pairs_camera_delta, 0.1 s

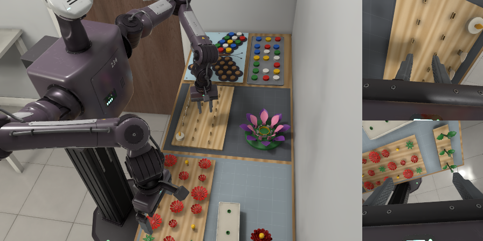R -58 233 907, 11 67 73, -40 70 -59, 110. L 105 -48 1503, 11 68 72, -99 9 7, 35. Base. Camera 1191, -11 -67 -73

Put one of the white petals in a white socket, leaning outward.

R: position x=+0 y=+0 z=+0 rotation rx=+0.0 ry=+0.1 rz=+0.0 | L: position x=-35 y=+0 z=+5 rotation rx=-2.8 ry=-18.9 rz=-19.5 | base forward=+0 left=+0 turn_left=+0.0
